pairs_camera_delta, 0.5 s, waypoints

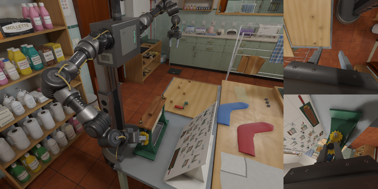R -1 223 764, 62 22 75, -78 25 57, 21. L 280 -430 1331, 3 83 55, -80 -31 52, 54. Base. Camera 1614, -3 -83 -55

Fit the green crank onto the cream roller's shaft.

R: position x=-1 y=-1 z=-1 rotation rx=+0.0 ry=-0.3 rz=+0.4 grip=+10 | L: position x=+0 y=-1 z=+2 rotation rx=-0.1 ry=+0.0 rz=+0.0 | base forward=+0 left=+0 turn_left=+0.0
